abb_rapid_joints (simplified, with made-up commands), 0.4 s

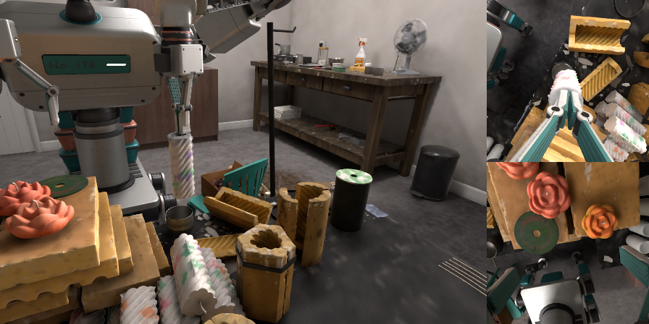R joints 143 37 -93 117 -103 113 -137, 509 -161 917, 0 0 -100, 0 -100 0, 144. L joints -23 144 66 121 145 -91 31, 503 167 884, 1 1 -100, 94 33 1, 1. Torso joints 114. Camera 1162 -22 1071, -82 44 -38, 46 89 2
T_ROB_R: MoveAbsJ [142.6,37.4,-92.9,117.1,-102.9,112.6,-137.2], v10, fine, tool0;
T_ROB_R: g_MoveTo 143.8;
T_ROB_L: MoveAbsJ [-23.2,144.4,66.3,121.0,145.1,-91.1,31.5], v10, fine, tool0;
T_ROB_L: g_MoveTo 1.4;
Set_torso [114.4];

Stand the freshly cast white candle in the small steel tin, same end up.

T_ROB_R: MoveAbsJ [142.9,37.5,-92.7,117.1,-102.8,112.7,-137.2], v10, fine, tool0;
T_ROB_R: g_MoveTo 143.9;
T_ROB_L: MoveAbsJ [-27.5,144.9,67.5,123.5,140.0,-88.9,34.7], v100, fine, tool0;
T_ROB_L: g_MoveTo 0.0;
Set_torso [113.3];
